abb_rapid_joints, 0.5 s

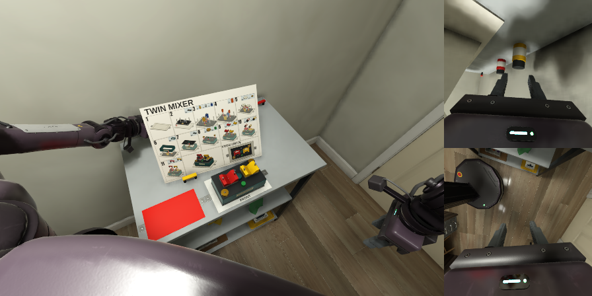R joints 115 77 -120 131 -82 0 79, 343 -301 192, 0 0 -100, 90 -44 0, 50. L joints 73 72 -121 76 12 10 89, 600 460 80, 78 -24 -57, 29 96 0, 44. Torso joints 839. Base. Head 17 53. Camera 125 23 692, 57 18 -80, 30 -95 0
T_ROB_R: MoveAbsJ [115.0,76.9,-120.4,130.9,-81.7,0.2,78.7], vmax, fine, tool0;
T_ROB_R: g_MoveTo 50.1;
T_ROB_L: MoveAbsJ [73.3,71.7,-120.5,76.1,12.0,10.3,88.8], vmax, fine, tool0;
T_ROB_L: g_MoveTo 44.1;
Set_torso [839.5];
Set_base [0.0,0.0,0.0];
Set_head [17.4,53.2];

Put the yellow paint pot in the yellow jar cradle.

T_ROB_L: MoveAbsJ [69.5,69.1,-120.1,72.9,15.1,10.4,89.9], vmax, fine, tool0;
Set_base [-0.1,0.1,0.0];
